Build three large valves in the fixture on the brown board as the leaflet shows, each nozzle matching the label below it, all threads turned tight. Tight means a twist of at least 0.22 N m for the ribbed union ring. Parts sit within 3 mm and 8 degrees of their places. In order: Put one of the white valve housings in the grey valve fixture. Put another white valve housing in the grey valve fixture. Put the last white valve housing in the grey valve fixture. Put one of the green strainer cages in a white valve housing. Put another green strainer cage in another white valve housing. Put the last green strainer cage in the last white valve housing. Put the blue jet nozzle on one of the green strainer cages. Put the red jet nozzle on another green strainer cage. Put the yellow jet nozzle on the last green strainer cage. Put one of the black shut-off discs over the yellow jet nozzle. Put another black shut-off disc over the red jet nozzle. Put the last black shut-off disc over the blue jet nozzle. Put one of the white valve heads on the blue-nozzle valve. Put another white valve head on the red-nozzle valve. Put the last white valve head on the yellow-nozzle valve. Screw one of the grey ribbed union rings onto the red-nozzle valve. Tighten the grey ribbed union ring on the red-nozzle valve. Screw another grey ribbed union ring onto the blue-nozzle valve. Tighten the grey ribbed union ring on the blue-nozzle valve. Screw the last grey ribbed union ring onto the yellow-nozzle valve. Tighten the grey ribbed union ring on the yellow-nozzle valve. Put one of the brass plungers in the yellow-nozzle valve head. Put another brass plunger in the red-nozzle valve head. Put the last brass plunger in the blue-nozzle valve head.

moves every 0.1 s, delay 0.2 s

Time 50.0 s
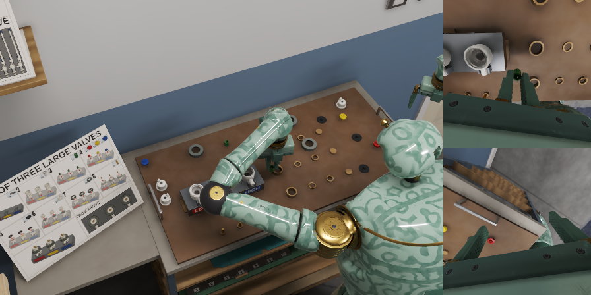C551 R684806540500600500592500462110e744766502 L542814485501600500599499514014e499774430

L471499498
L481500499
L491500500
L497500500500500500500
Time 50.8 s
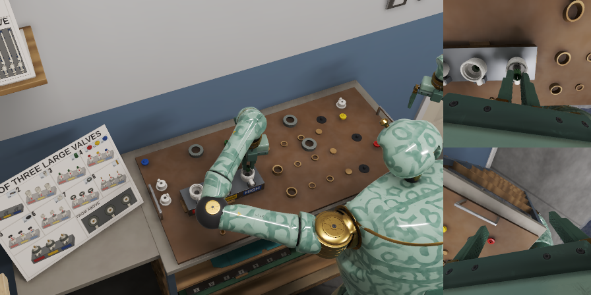C551 R684806540500600500592500462110e744766502 L525813485501600500599499514014e497776420

L500509499
L500507499
L500505499
L500503500
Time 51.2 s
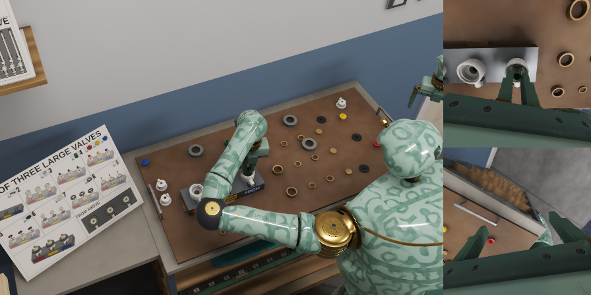C551 R684806540500600500592500462110e743766502 L525817485500600500599500514014e496777420

hold
hold
hold
L501499499500500500510
hold
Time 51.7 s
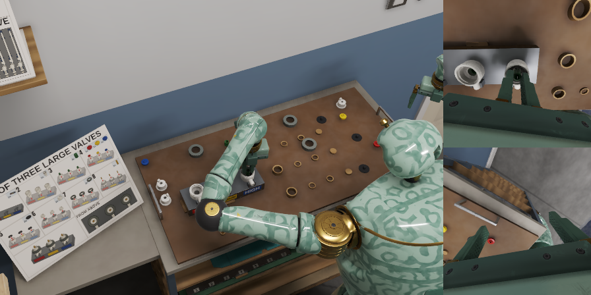C551 R684806540500600500592500462110e743766502 L525818485500600500599500514014e496778419

hold
hold
hold
hold
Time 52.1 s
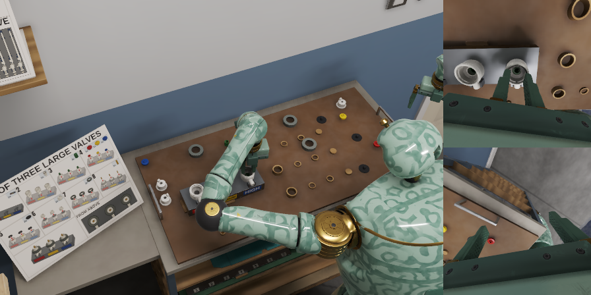C551 R684806540500600500592500462110e743766502 L526818485500600500599500514024e496778419

hold
L499491502
L497483507
L491486522
